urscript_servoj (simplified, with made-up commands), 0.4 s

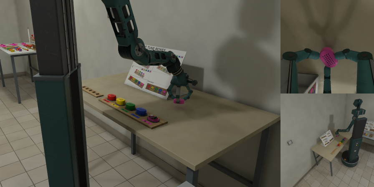R joints -48 14 66 -27 -48 -137, 394 299 33, 0 0 -100, -95 -30 0, 42, tips 0 -30 137, 25 15 136, -24 14 137. Torso joints 810. Base. Camera 221 -935 495, -2 95 -32, 100 3 0
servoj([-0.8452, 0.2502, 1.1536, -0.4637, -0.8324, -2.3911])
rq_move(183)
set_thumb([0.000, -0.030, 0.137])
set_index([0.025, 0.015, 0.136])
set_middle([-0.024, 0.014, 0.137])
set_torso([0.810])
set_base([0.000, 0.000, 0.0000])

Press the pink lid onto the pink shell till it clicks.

servoj([-0.8626, 0.0589, 1.5388, -0.5201, -1.1057, -2.2720])
rq_move(209)
set_thumb([0.000, -0.027, 0.135])
set_index([0.017, 0.010, 0.133])
set_middle([-0.017, 0.009, 0.133])
set_base([0.000, 0.000, 0.0001])
